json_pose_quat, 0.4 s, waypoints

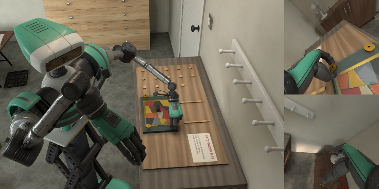R 507 -305 691, 0 0 -100, 100 0 0, 96, tips 15 -12 123, 21 106 124, 4 106 125, -13 107 122, -28 104 102. L 391 379 63, 0 -3 -100, -55 84 -3, 27, tips 15 -26 125, 24 -67 126, 7 -68 126, -10 -41 59, -21 -39 54. Base. Camera 797 -716 1319, -36 66 -66, 89 45 -4
{"right": {"position": [0.507, -0.305, 0.691], "rotation": [0.000, 0.707, 0.707, -0.001], "gripper": 0.096, "thumb": [0.015, -0.012, 0.123], "index": [0.021, 0.106, 0.124], "middle": [0.004, 0.106, 0.125], "ring": [-0.013, 0.107, 0.122], "little": [-0.028, 0.104, 0.102]}, "left": {"position": [0.391, 0.379, 0.063], "rotation": [0.002, 0.285, -0.958, 0.014], "gripper": 0.027, "thumb": [0.015, -0.026, 0.125], "index": [0.024, -0.067, 0.126], "middle": [0.007, -0.068, 0.126], "ring": [-0.010, -0.041, 0.059], "little": [-0.021, -0.039, 0.054]}, "base": [0.000, 0.000, 0.000]}

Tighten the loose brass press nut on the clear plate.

{"right": {"position": [0.508, -0.305, 0.691]}, "left": {"position": [0.392, 0.377, 0.063], "rotation": [-0.007, 0.473, -0.881, 0.014], "thumb": [0.016, -0.026, 0.125], "index": [0.023, -0.067, 0.126], "ring": [-0.010, -0.040, 0.065], "little": [-0.021, -0.039, 0.059]}}
